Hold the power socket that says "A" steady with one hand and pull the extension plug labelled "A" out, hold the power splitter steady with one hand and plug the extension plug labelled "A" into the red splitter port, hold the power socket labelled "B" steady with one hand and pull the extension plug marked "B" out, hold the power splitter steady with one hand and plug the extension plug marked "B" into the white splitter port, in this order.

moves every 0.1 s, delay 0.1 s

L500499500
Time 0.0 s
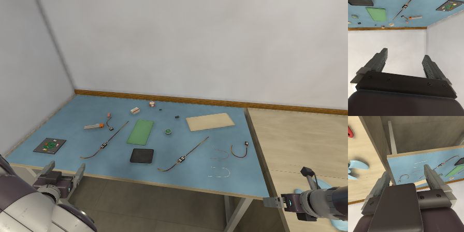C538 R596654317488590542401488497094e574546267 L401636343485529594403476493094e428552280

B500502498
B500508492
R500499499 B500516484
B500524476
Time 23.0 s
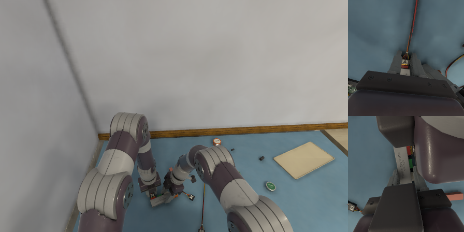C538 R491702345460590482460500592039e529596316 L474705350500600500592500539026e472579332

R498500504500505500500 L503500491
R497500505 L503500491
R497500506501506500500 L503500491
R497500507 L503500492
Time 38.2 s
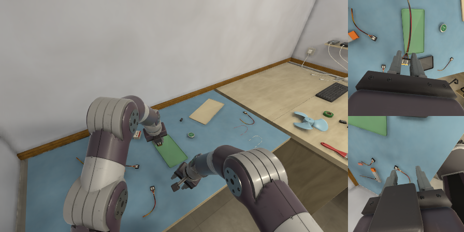C538 R507676351467591526574542448052e539572294 L482655392506594534594483530026e470557318

B528503548
R500500500 B533504556
B538505564
B541505570
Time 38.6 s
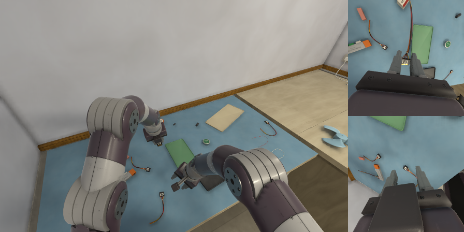C538 R507676350467591526574542448052e539571293 L482656391506594534594483530026e470557318

B543506574
B545507578
B546507579
B545506577
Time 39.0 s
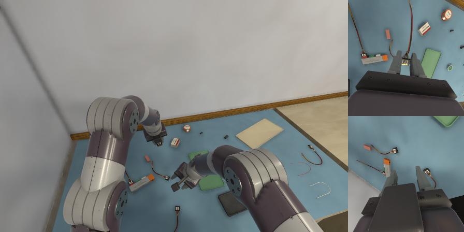C538 R507677350467591526574542448052e539571293 L482656391506594534594484530026e469557317

B544506574
B541506569
B538505564
B533504556
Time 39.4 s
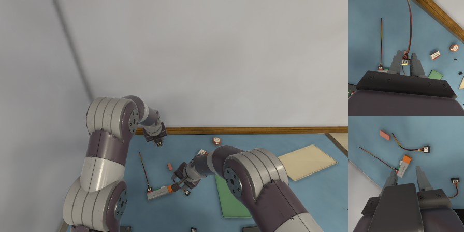C539 R507677349467591526574542448052e539571292 L482656391506594534594483530026e469557316

B528503548
B522502538
B516502528
B509501516
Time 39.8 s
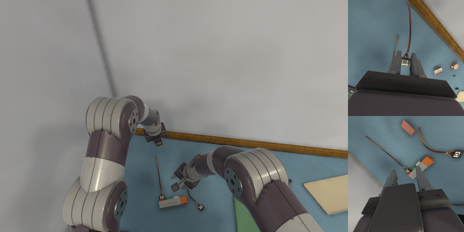C539 R507677349467591526574542447052e540571292 L482656390506594534594483530026e470557316

hold
hold
hold
hold
